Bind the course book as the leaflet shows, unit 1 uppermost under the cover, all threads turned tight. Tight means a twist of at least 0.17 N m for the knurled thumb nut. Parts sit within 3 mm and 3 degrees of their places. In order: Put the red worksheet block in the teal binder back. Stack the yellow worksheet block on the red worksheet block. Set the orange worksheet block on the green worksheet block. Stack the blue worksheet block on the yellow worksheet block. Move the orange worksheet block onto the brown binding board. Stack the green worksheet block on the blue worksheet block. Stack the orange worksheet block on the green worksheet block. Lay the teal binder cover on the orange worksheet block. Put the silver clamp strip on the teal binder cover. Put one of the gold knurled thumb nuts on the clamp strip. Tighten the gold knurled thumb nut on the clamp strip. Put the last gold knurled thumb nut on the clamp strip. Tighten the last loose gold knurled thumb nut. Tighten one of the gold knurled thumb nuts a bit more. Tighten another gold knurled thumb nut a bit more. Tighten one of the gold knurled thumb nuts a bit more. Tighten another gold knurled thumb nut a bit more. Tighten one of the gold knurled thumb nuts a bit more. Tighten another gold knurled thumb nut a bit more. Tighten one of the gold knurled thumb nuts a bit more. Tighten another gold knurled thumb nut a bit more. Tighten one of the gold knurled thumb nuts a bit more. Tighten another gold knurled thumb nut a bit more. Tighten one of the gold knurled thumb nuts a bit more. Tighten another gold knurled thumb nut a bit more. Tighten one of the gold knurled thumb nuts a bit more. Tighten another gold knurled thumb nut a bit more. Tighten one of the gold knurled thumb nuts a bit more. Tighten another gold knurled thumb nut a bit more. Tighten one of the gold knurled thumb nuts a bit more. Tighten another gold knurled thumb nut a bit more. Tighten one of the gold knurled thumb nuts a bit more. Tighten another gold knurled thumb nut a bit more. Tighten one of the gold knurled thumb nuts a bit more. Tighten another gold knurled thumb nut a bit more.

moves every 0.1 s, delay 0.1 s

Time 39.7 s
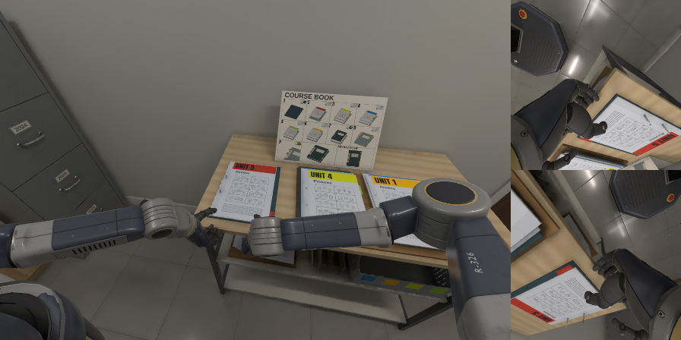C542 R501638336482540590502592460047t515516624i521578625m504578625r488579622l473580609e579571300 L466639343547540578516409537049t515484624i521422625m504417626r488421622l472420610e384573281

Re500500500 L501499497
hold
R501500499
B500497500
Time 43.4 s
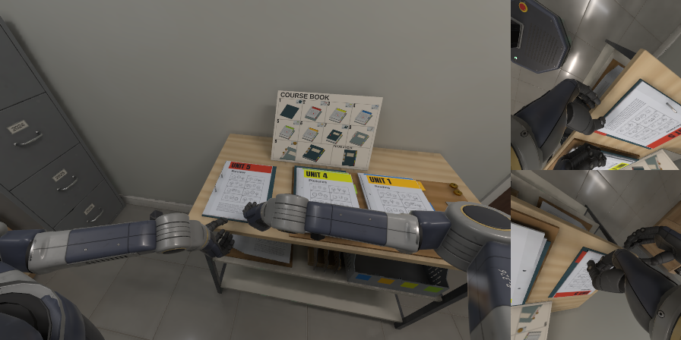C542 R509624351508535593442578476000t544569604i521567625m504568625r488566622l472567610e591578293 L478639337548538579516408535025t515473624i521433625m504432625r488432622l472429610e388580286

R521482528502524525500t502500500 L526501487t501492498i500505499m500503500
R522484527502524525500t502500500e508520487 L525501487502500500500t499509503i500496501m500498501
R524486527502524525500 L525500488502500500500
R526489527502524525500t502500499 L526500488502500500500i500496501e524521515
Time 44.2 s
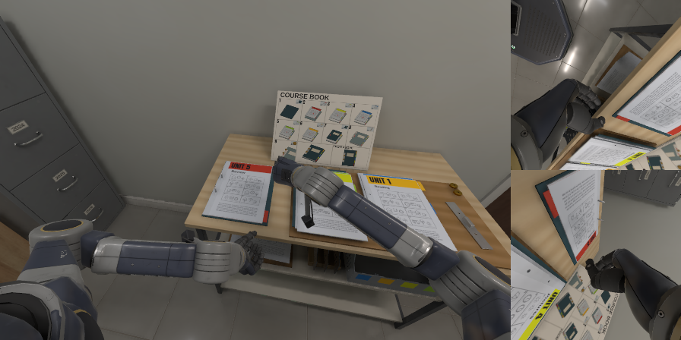C542 R534615377540553575410507543000t548569602i521567625m504568625r488566622l472567610e594601280 L501640326548533581514406530025t515473625i521433625m504433625r488432622l472429610e409598301

R530502524503522527500 L525500488502500500500
R529504523503521527500t502500499 L525500488
R530506522504521527500 L525501487502500499500
R530508522504521528500 L525501488
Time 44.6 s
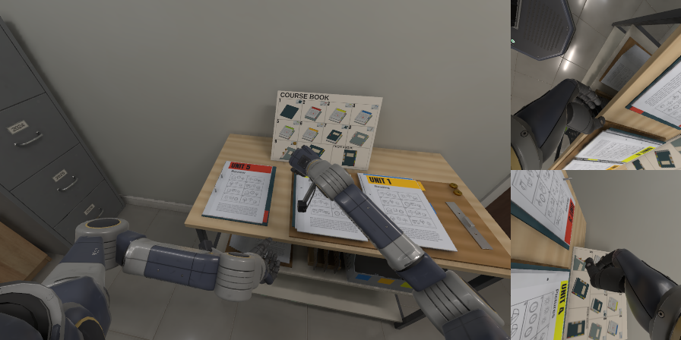C542 R547617387538567564434472570000t550570601i521567625m504568625r488566622l472567610e588611276 L512640321548531582514405528025t515473625i521433625m504433625r488432622l472429610e422604306

R530512521504520528500t501500499 L525500488502500500500
R531515521504520528500t503500499e484512498 L524500488502500500500
R532519520504521528500t504500498 L524501487502500499500
R532522518504520527500t502500499l501500499 L524501487502500499500
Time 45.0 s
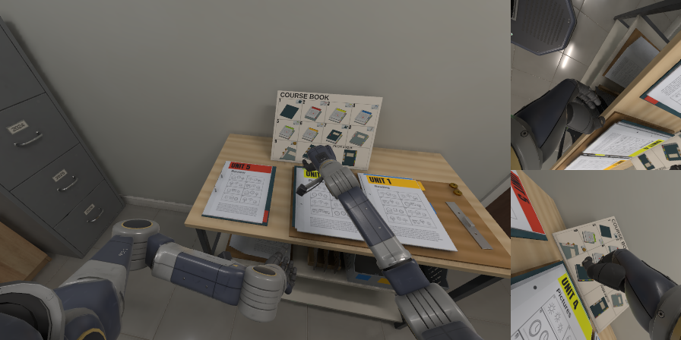C542 R561624396526578557476448582000t554570600i521567625m504568625r488566622l473568610e581617275 L523641316548528583513404525025t515473625i521433625m504433625r488432622l472429610e436608308

R529526515504518525500t502501498 L521500489
R524527513503515521500t502501498l502501500 L518500491501500500500
R513523507502509512500l502501500 L513500493
R504516502501504505500t502500499 L508500495e508504497
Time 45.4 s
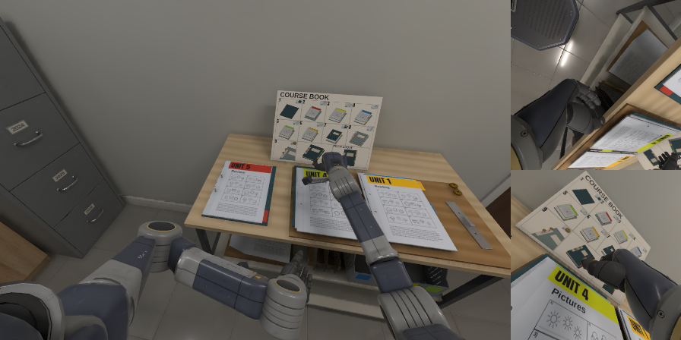C542 R571636402513582556511443581000t556571598i521567625m504568625r488566622l473568609e574619275 L531641312548527584513404524025t515473625i521433625m504433625r488432622l472429610e447610308

R500507500t502500499 L503499497501501500500
Rt502501499
R499499499t502501498
R500499499t503500499
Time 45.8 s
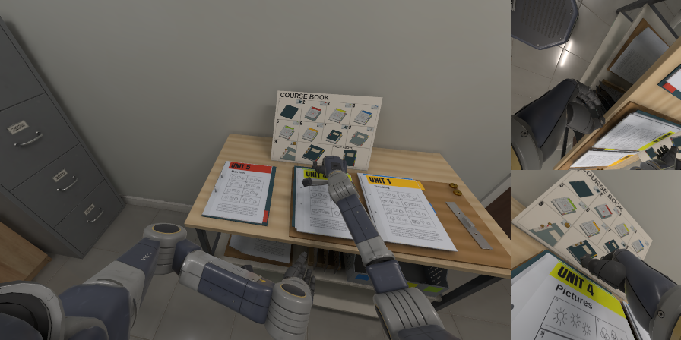C542 R571639402513582556513443581000t559571596i521567625m504568625r488566622l473568609e573620275 L532641312548526583513404523025t515473625i521433625m504433625r488432622l472429610e448611307

Rt504499499
Rt504499499
R499498499t505498499
Rt505498499 L499499500
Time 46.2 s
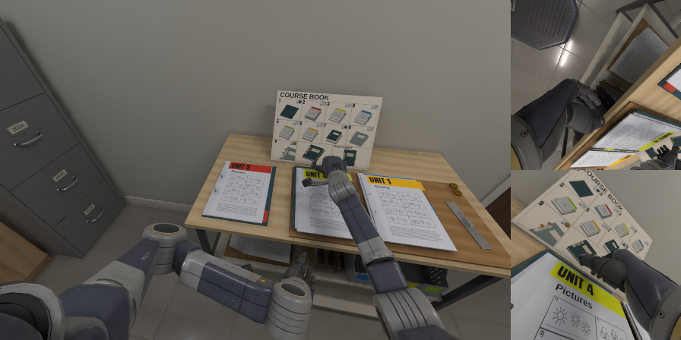C542 R571639402513582556513443581000t564570595i521567625m504568625r488566622l473568609e573620275 L532641312549526583513404523025t515473625i521433625m504433625r488432622l472429610e447611307

Rt505498499
R499499500t505498499 L499500499
Rt504499499
Rt504500499
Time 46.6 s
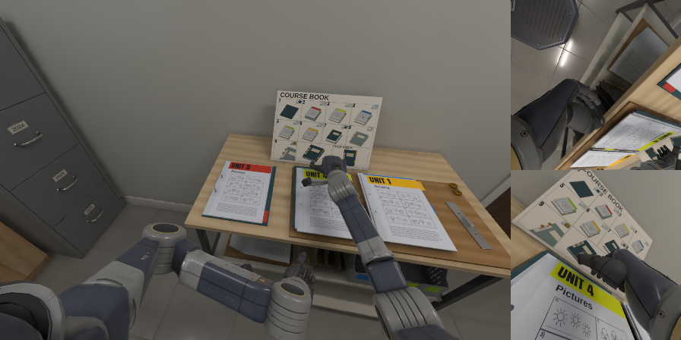C542 R571639402513582556513443581000t570568594i521567625m504568625r488566622l473568609e573620275 L531641312549526583513404523025t515473625i521433625m504433625r488432622l472429610e447611307

R500502498t503500499
R500507498t503500499
R499510498t504500499
R498509498
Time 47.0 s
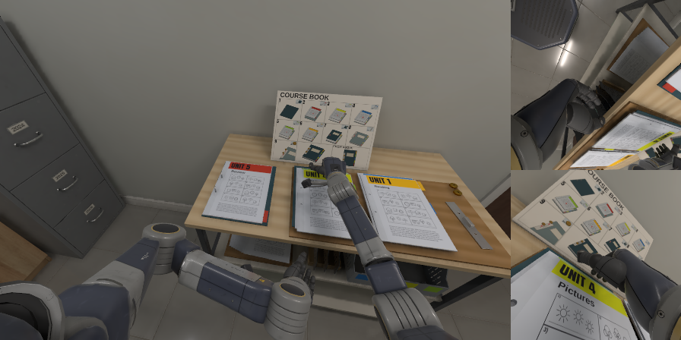C542 R571641402513582556513443581000t574568592i521567625m504568625r488566622l473568609e572620275 L531641312549526583513404523025t515473625i521433625m504433625r488432622l472429610e447611307

R499506496t503500499
R499503494t502500498
R499502493t501501498
R499502494t500502498m501499500
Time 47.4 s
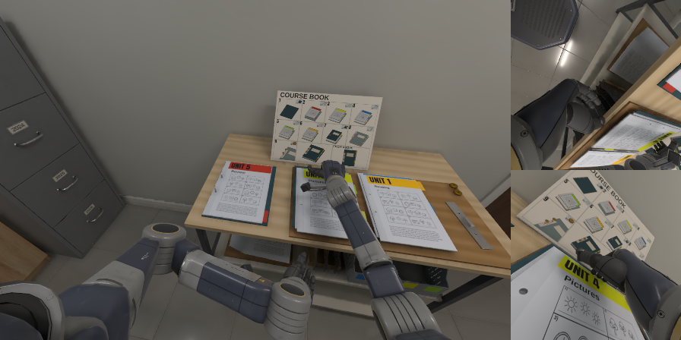C542 R570643401513582556513443581000t577568591i521569626m504568625r488566622l473568609e571622273 L531641312549526583513404523025t515473625i521433625m504433625r488432622l472429610e447611307

R499502495t499502498i500496499m501498500
Rt499502498i499495499m501496500
Rt499502498i499493498m500495499
Rt499502498i499492498m500495498
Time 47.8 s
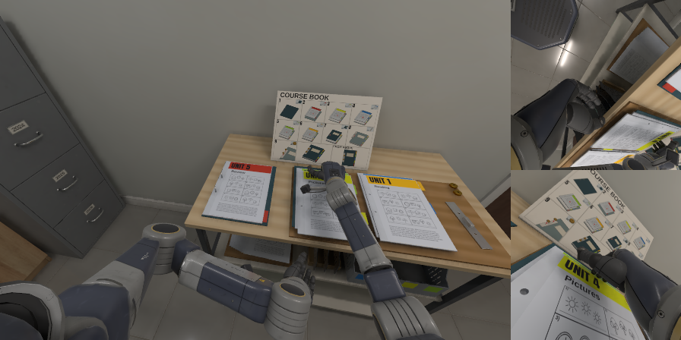C542 R570643400513582556512442581000t576571588i521568625m505567626r488566622l473568609e571623272 L531641312549526583513404523025t515473625i521433625m504433625r488432622l472429610e447611307

Rt500502498m499495498
Rm499497498
R501501498t500501499i501496499m499499499
R500500496t499500500i502498500m500502500
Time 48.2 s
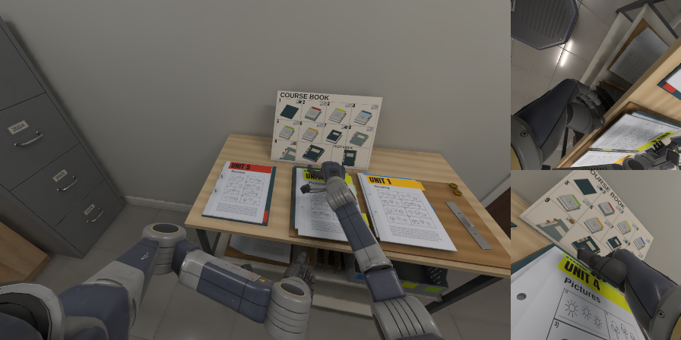C542 R570643400513582556512442581000t576573586i520565625m503565624r488566622l473568609e571623272 L531641312549526583513404523025t515473625i521433625m504433625r488432622l472429610e447611307

R500499493t499499502i502501501m500505502
R498498487t498499502i501504501m501505502
R496498479t498499502i500504501m501501501
R495499475t499498502i498503501
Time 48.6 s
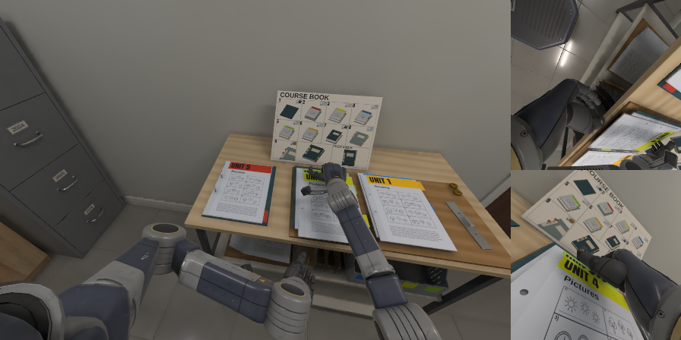C542 R569643395513582556513443581000t575572588i523568626m504569626r488566622l473568609e571624269 L531641312549526583513404523025t515473625i521433625m504433625r488432622l472429610e447611307

R496499477t499499502i498500500
R497500484i499498499m500498499
R499500493t500499500m499497499
Rt501499500
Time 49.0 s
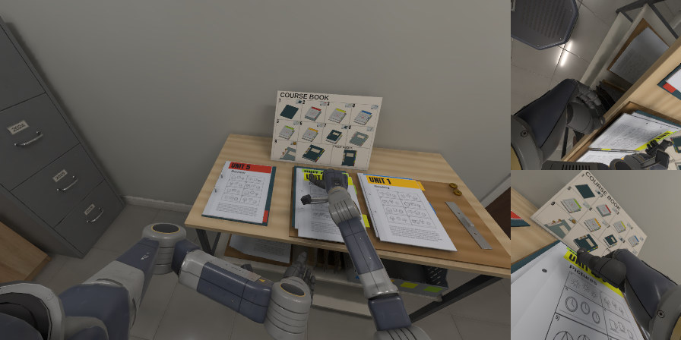C542 R568643387513582556513443581000t573571590i521568626m504568625r488566622l473568609e571629261 L531641312549526583513404523025t515473625i521433625m504433625r488432622l472429610e447611307

Ri500499500
Rt501500499m500497500
R500498499
R500495499m501498501
R500492499t500501499m502499500
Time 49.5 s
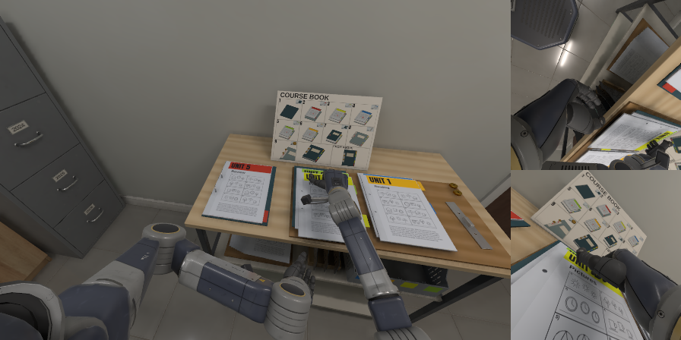C542 R568642387513582556513443581000t575570589i521567625m503566625r488566622l473568609e571629261 L531641312549526583513404523025t515473625i521433625m504433625r488432622l472429610e447611307

R499490499m501501500e506498503
R499491499m500502500
hold
hold
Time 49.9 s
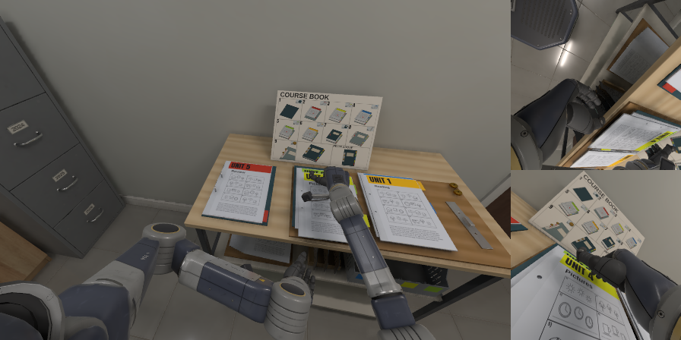C542 R568639387513582556513443581000t575571588i521567625m505567626r488566622l473568609e572628262 L531641312549526583513404523025t515473625i521433625m504433625r488432622l472429610e447611307

Rt499500501
hold
hold
Rt500499501
hold
R499500499
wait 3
R501499505t501500499
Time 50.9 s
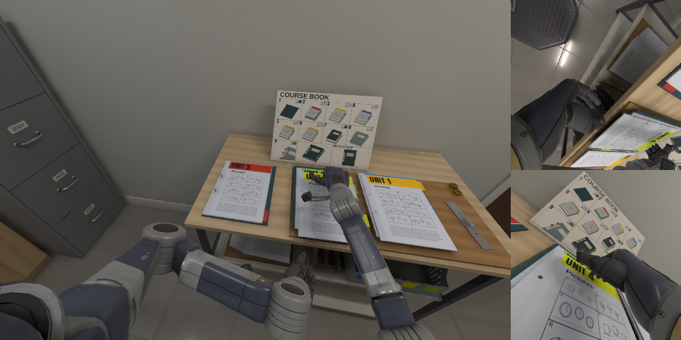C542 R568639387513582556513443581000t574570589i521567625m504567626r488566622l473568609e572628262 L531641312549526583513404523025t515473625i521433625m504433625r488432622l472429610e447611307

R502499511500499500500
R503499518
R504500523500499500500t501501499
R503499520501499500500
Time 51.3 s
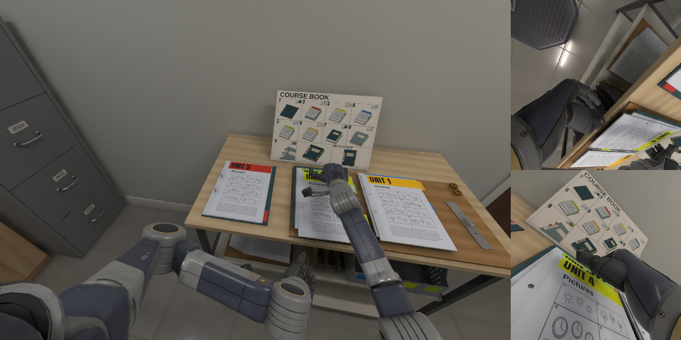C542 R569639394512582556512443581000t575570589i521567625m504567626r488566622l473568609e573626266 L531641312549526583513404523025t515473625i521433625m504433625r488432622l472429610e447611307

R502499513
R501499506
Rt499499501
hold
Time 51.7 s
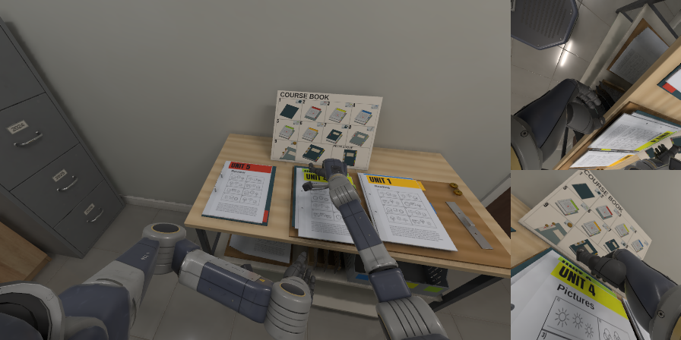C542 R570639399512582556511443581000t575571588i521567625m504567626r488566622l473568609e573622272 L531641312549526583513404523025t515473625i521433625m504433625r488432622l472429610e447611307

hold
R500505498t499500501
R500510497
R499509496
R499504494
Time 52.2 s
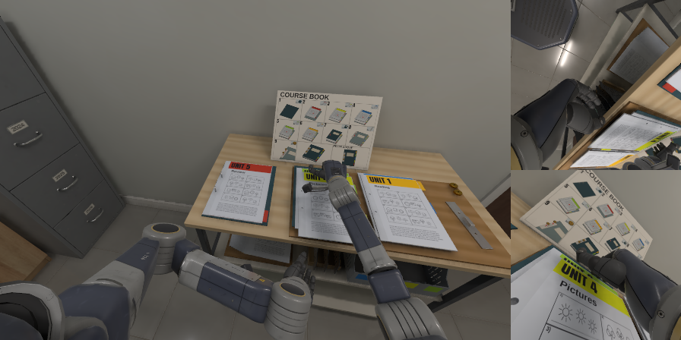C542 R570642398512582556511443581000t574570589i521567625m504567626r488566622l473568609e573623271 L531641312549526583513404523025t515473625i521433625m504433625r488432622l472429610e447611307

R498501487
R497501479t501500500
R496501476m499499499
R497501477t501500499i500497499m499497498
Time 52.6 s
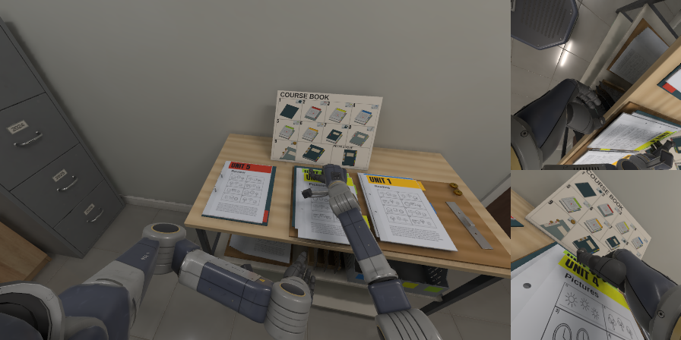C542 R569643392512581557511442581000t574570590i521568626m504569626r488566622l473568609e572627264 L531641312549526583513404523025t515473625i521433625m504433625r488432622l472429610e447611307

R497501486499499500500t501500499m499496497
R499501495i501496498m500495497
Ri501497499m500496498
Ri501498500m501496500
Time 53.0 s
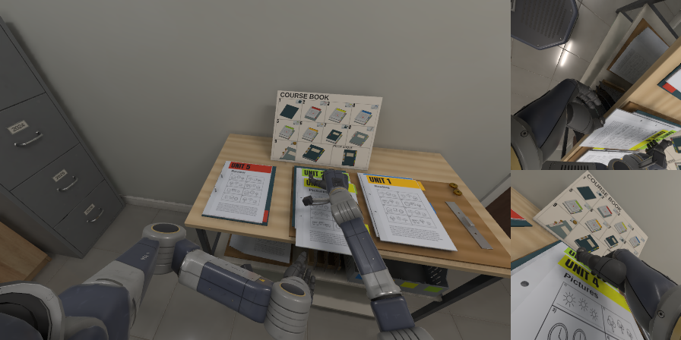C542 R568643388511582557510442581000t575571589i521566625m503567624r488566622l473568609e572629261 L531641312549526583513404523025t515473625i521433625m504433625r488432622l472429610e447611307

Ri500500501m501498502
Ri499499501m502498502e507497502
Ri498501501m501501502e516494503
Rt499500500i498502501m501503502e520491504
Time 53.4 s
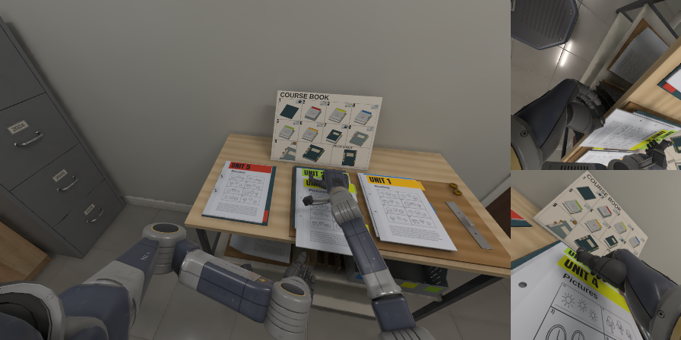C542 R568642388512582557510442581000t575571589i521566625m504565625r488566622l473568609e573629261 L531641312549526583513404523025t515473625i521433625m504433625r488432622l472429610e447611307

Ri498503501m499504501e521490504
Ri500504500m498505500e521488505
Ri501503500m497504499e522487506
Rt499501500i503501499m498501498e522485507
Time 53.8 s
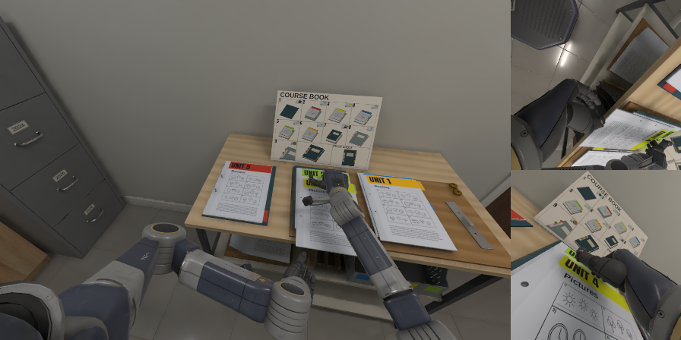C542 R568643388511582557510442581000t575571589i519569626m504569626r488566622l473568609e582625262 L531641312549526583513404523025t515473625i521433625m504433625r488432622l472429610e447611307

Ri504498499m500498498e521483508
Ri503494498m501497499e521481509
Ri501492498m501497500e520480510
Rt500499500i498490499m501498501e519479511
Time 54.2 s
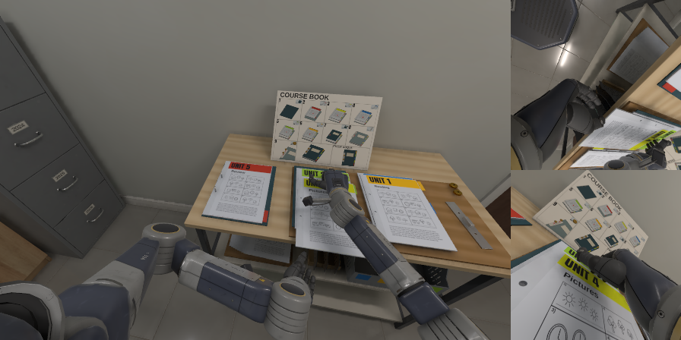C542 R568643388512582556510442581000t574571589i523569625m503569624r488566622l473568609e591618265 L531641312549526583513404523025t515473625i521433625m504433625r488432622l472429610e447611307

Ri496493500m502498501e514482509
Ri496493500m502498501
Ri496495500m500499500
Rt500501500i497496500m499500500
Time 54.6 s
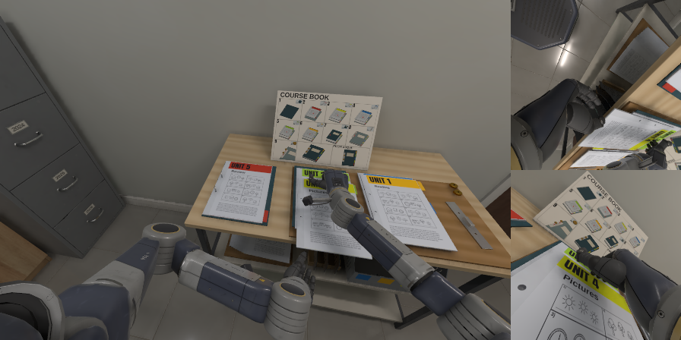C542 R568642388511582557510442581000t574571589i519566626m505567626r488566622l473568609e597611268 L531641312549526583513404523025t515473625i521433625m504433625r488432622l472429610e447611307

Ri499498499m498501499
Ri502501499m498501499
Rt501499500i504506499m499500499e495505499
Ri505506499m501500500e488514495
Ri505503499e482519493
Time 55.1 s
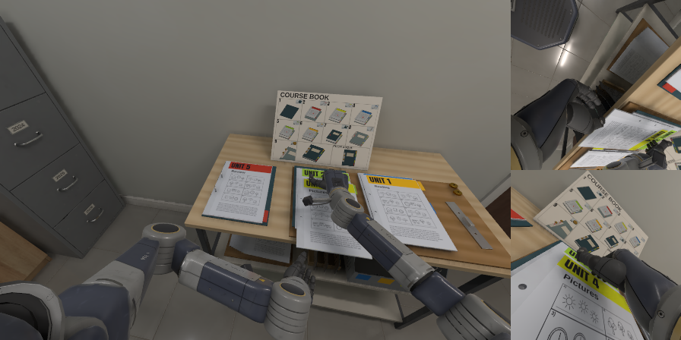C542 R568643388511582556510443581000t574571589i520568625m503568625r488566622l473568609e597612267 L531641312549526583513404523025t515473625i521433625m504433625r488432622l472429610e447611307

Ri502499500m502499501e480520493
Ri498496501m502498502e479518494
Rm502497502e478516494
R499500499m501497501e478515495
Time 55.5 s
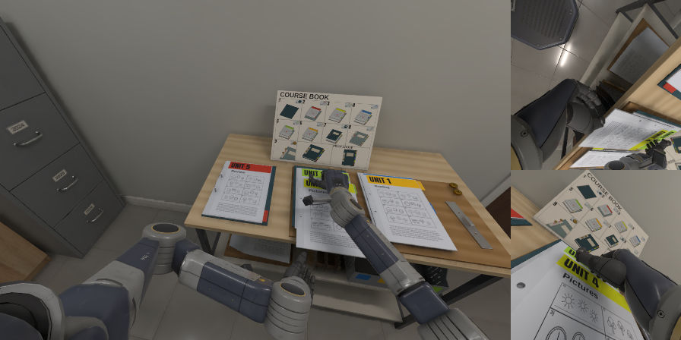C542 R568643388511582556510443581000t575570589i523570625m505568626r488566622l473568609e586622263 L531641312549526583513404523025t515473625i521433625m504433625r488432622l472429610e447611307

Ri498496500m499496499e478514496
Ri497495499m497496497e478512497
Ri497494498m496499497e478510497
Rm496501497e479509498
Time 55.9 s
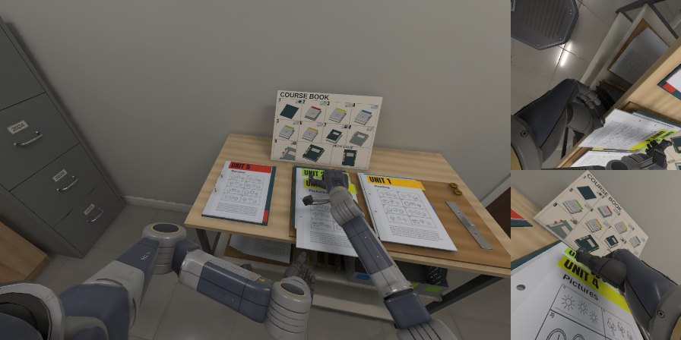C542 R568643388511582556510443581000t575570589i520566625m503566626r488566622l473568609e577627261 L531641312549526583513404523025t515473625i521433625m504433625r488432622l472429610e447611307

Ri501498499m498502498e480507498
R501499498500500499500t497486512i502501500m502501501l499502500e483505499
R500492498500499497500t483468527i502496499m503498501r500497500l499496500e493502500
R499483495500496494500t459459532i501489497m503494499 L500500500
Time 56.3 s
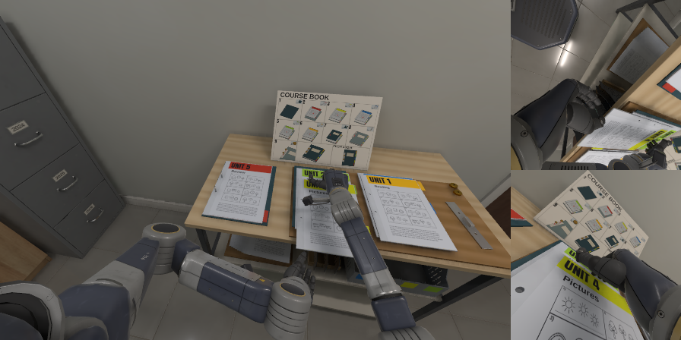C542 R568643387512582556510443581000t574567591i520566625m502568624r488566622l473569609e572629261 L531641312549526583513404523025t515473625i521433625m504433625r488432622l472429610e447611307

R498472487499490485500t451465523i500491498m501495499r500503500l500501500 L500499500
R496468478498484477500t463483509m500497499l500504500
R494469471497481473500t480497501i500498500m500499500 L499499500
R494473468497480471500t492505499m500499500
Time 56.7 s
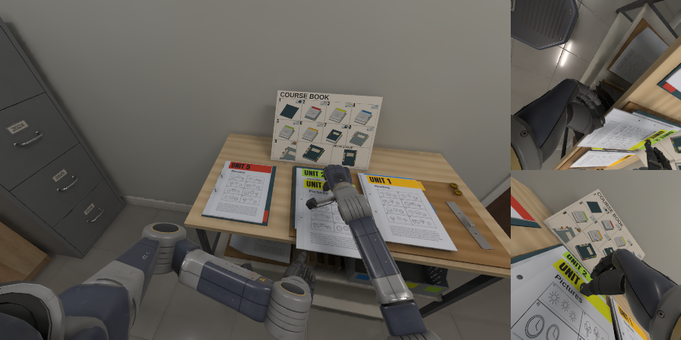C542 R567631381523579557481446582019t523525624i520556622m504562623r488567622l472569609e580628257 L531641312549526583513404523025t515473625i521433625m504433625r488432622l472429610e447611307

R495477467497479470500t494481500i500511503m500505502
R496482467497478470500t496488501 L500500500
R497486466496478470500t497499500i500509502e533486486
R498489465496479470500t499514499i500499500m500499500e534483486 L500499500
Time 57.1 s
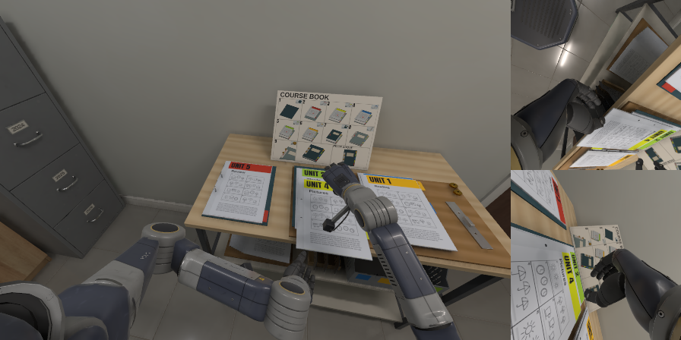C542 R566622369536569563441464572035t516515625i521564625m504566625r488568622l472570609e588626252 L531641313549526583513404523025t515473625i521433625m504433625r488432622l472429610e447611307

R499491464497479470500t500506500i500501500m500501500e533481484 L499499500
R500494464498478471500t500504500e533479482
R501496465498478471500e533476481 L499500500
R502499465499478471500e532472480
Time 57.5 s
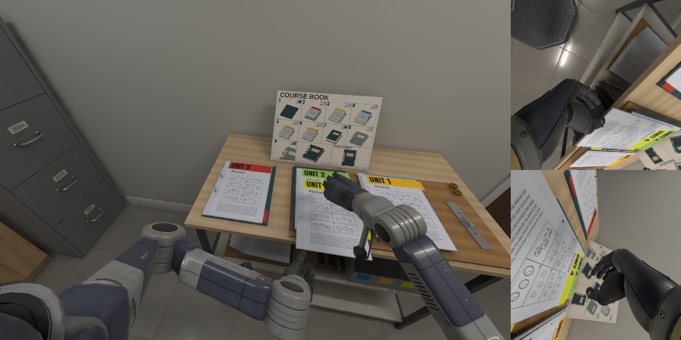C542 R566618352541552575411506545027t515525624i521567625m504567625r488568622l473570609e605616242 L531641313549526583513404523025t515473625i521433625m504433625r488432622l472429610e447611308

R502502464499478471500 L499499501
R503504464499478471500
R505506465499477471500 L499499500500500499500
R506509465499477471500
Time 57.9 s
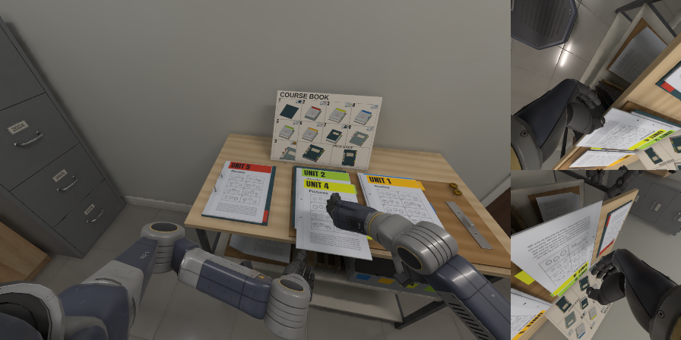C542 R566618339535537586411541519026t515526624i521567625m504568625r488568622l473570609e615606233 L531640314549526583514404523025t515473625i521433625m504433625r488432622l472429610e446611308

R507512464500478471500 L499500500
R508514464500478471500
R510516465500478471500
R511519466499477471500 L500499500
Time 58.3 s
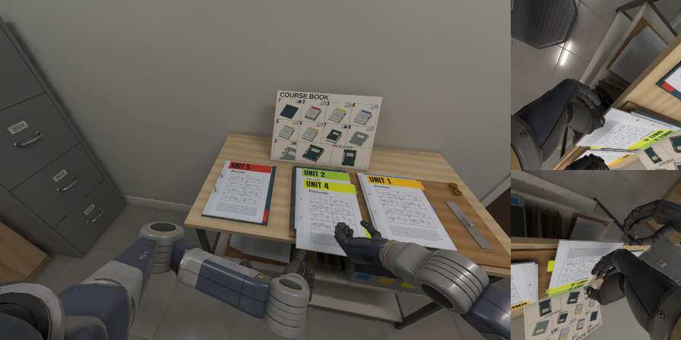C542 R569624322515525596440579489026t515526624i521567625m504568625r488568622l473570609e625585218 L531641314549526583513403523025t515473625i521433625m504433625r488432622l472429610e446611308

R512522466499477471500
R512523468500478472500
R512525473500480474500 L499500500
R510523481500484479500 L499499501
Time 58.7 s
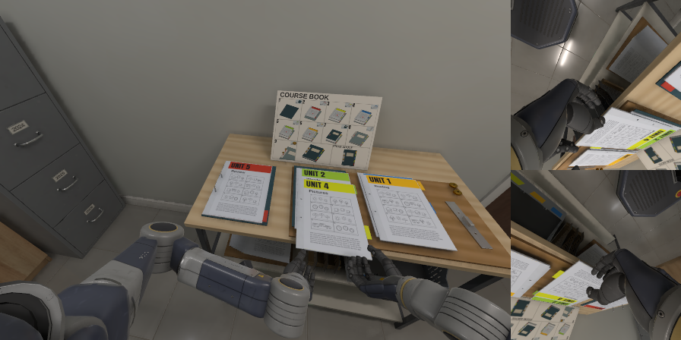C542 R573632310495523597480595476026t515526624i521567625m504568625r488568622l473570609e626573211 L531640314549526583513403523025t515473625i521433625m504433625r488432622l472429610e446611308

R507517494499491488500
R504511503499496494500
R501505504 L499500500
hold
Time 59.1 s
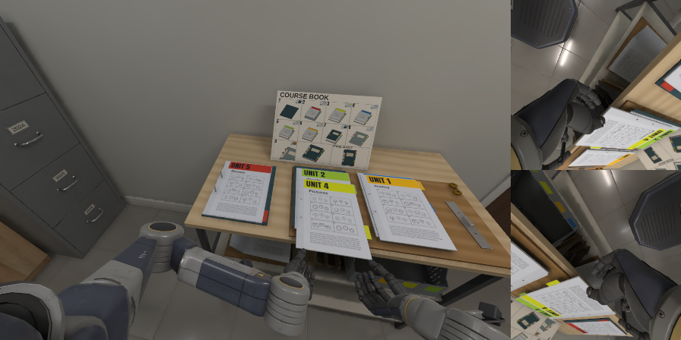C542 R576640306484526595505597474026t515526624i521567625m504568625r488568622l473570609e626571211 L531640315549526583513403523025t515473625i521433625m504433625r488432622l472429610e446611308

hold
hold
hold
R494500508 L507500505
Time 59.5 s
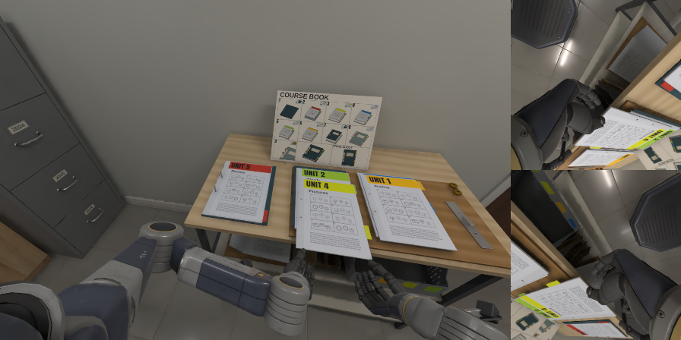C542 R576641306484526595505597474026t515526624i521567625m504568625r488568622l473570609e626571212 L531640315549526583513403523025t515473625i521433625m504433625r488432622l472429610e446611308

R490500516e502515521 L514500510
R491500520e502514524 L515500515
R494499521e503507525 L512500518
R498499521e503502523 L507499519
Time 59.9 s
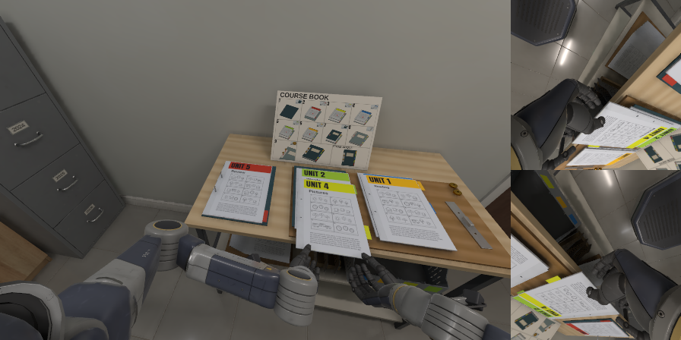C542 R574641312484526595505597474026t515526624i521567625m504568625r488568622l473570609e627576218 L536641319549526583513404523025t515473625i521433625m504433625r488432622l472429610e449610309

R501498519 L503498518
R501495512 L501495513
R500492506 L500493506
R500492502 L500492501
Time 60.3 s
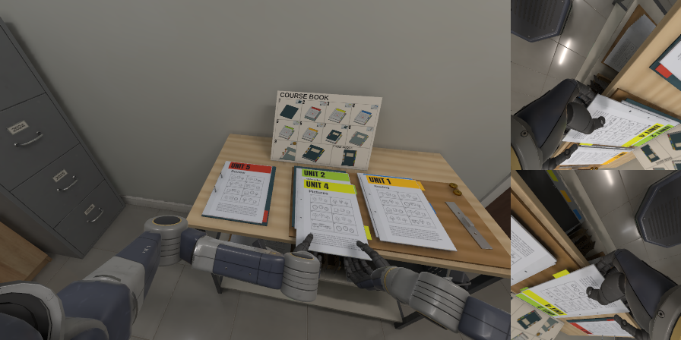C542 R574640320484526595505596474026t515526624i521567625m504568625r488568622l473570609e628575227 L539640326549526583513403523025t515473625i521433625m504433625r488432622l472429610e449607310

R499493500 L499492500
R499495499
hold
hold
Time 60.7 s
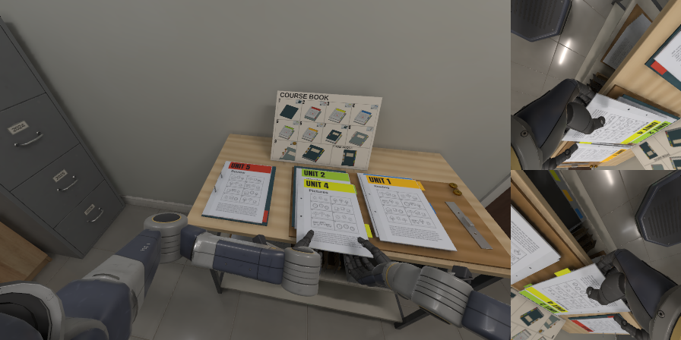C542 R574638321484526595505596474027t515526624i521568625m504568625r488568622l473570609e628573228 L539638327549526583513403523026t515473625i521433626m504433625r488432622l472429610e449606311

hold
Lt502482498r500490500l500490500
Lt505470490
Lt506467485
Lt507469480
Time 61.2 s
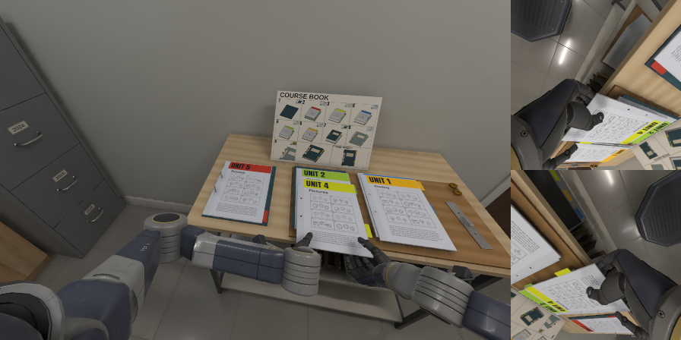C542 R574638321484526595505597474027t515526624i521568625m504568625r488568622l473570609e628573228 L539638327549526583513403523004t518451620i521433626m504433625r487423622l472421610e449606311

Lt506473476
L499499499t506475474i500504498m500504498
Lt505478473i500510498m500509497
Lt504479472i500513498m500513496
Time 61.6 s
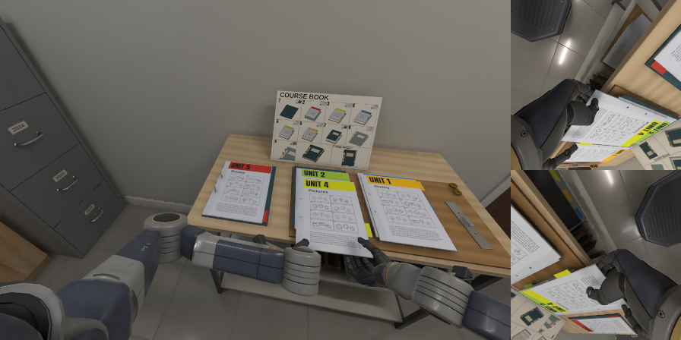C542 R574638321484526595505597474027t515526624i521568625m504568625r487569622l473570609e628573228 L539637327549526583513403523000t522435608i521425626m504426627r487422622l472420610e449606311

Rm500499500r500498499 Lt504480472
Lt504480474
hold
hold
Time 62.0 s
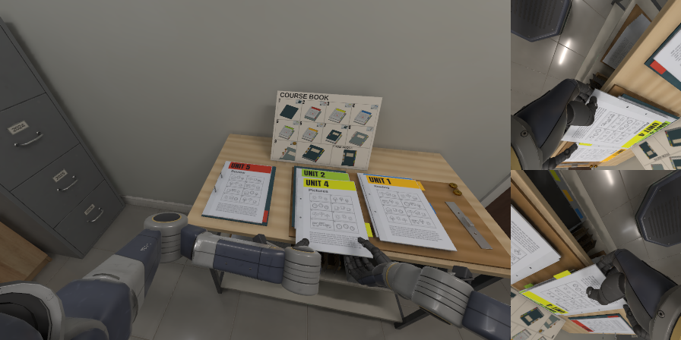C542 R574638321484526595505597474027t515526624i521568625m504567625r487568621l473570609e628573228 L539637327549526583513403523000t522433605i521424626m503425627r487422622l472420610e450606311

Rt502517499r500510500l500510500
Rt504528492r501510500
Rt506533485r501511500l500508500
Rt506531481r500504500
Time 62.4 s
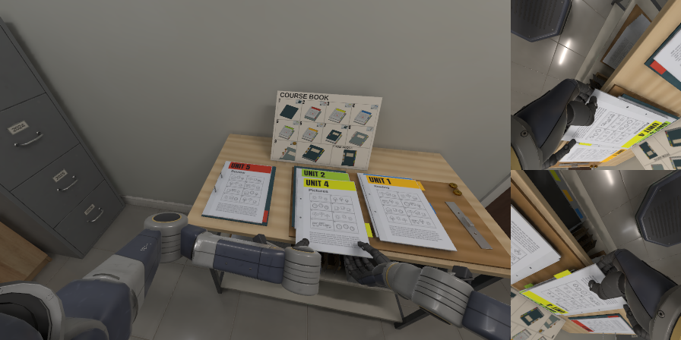C542 R574638321484526595505597474001t519552618i521568625m504568626r488578621l472579609e628573228 L539637327549526583513404523000t522433605i521424626m503425627r487422622l472420610e450606311

Rt506527476r499500500
Rt506524474i501496499m500495498r499498500
Rt505522473i501490498m500489496
Rt505520472i500485497m500485495
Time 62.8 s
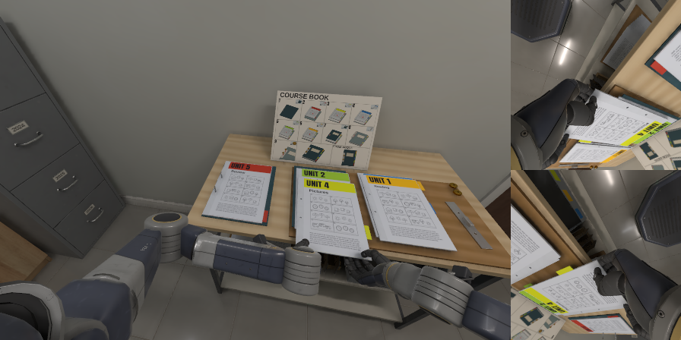C542 R574638321484526595505596474000t522566606i521576626m504575627r487579621l472580609e628573228 L539638327549527583513404523000t522432605i521424626m503424627r487421622l472420610e450606311

Rt504519474r500498500
Rt504519475r500497500
Rt504518476r501496500
hold
R499498499 L499498499
R499494499 L499494499
R499489499 L499489499
